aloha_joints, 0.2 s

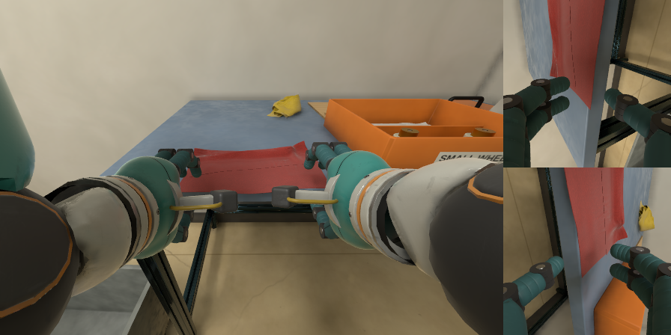R joints 76 43 -101 132 2 -100 116, 427 -103 24, 86 -1 -51, 51 1 86, 48, tips 0 -33 145, 12 32 147, -12 32 146. L joints 106 26 -130 132 -160 94 -25, 420 96 21, 85 1 -52, -52 -2 -85, 36, tips 0 27 146, 12 -26 147, -12 -26 146. Torso joints 483. Base. Head 0 32. Camera 198 0 200, 85 0 -53, 0 -100 0
[1.857, 0.446, -2.272, 2.298, -2.799, 1.637, -0.444, 0.28, 0.000, 0.027, 0.146, 0.012, -0.026, 0.147, -0.012, -0.026, 0.146, 1.321, 0.745, -1.757, 2.312, 0.035, -1.742, 2.022, 0.38, 0.000, -0.033, 0.145, 0.012, 0.032, 0.147, -0.012, 0.032, 0.146, 0.483, 0.000, 0.000, 0.000, -0.001, 0.560]

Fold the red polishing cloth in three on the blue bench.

[1.814, 0.404, -2.301, 2.263, -2.846, 1.706, -0.416, 0.28, 0.000, 0.027, 0.145, 0.012, -0.026, 0.146, -0.012, -0.026, 0.146, 1.297, 0.722, -1.799, 2.271, -0.056, -1.753, 2.043, 0.38, 0.000, -0.033, 0.146, 0.012, 0.032, 0.147, -0.012, 0.032, 0.147, 0.482, 0.000, 0.000, 0.000, 0.001, 0.560]
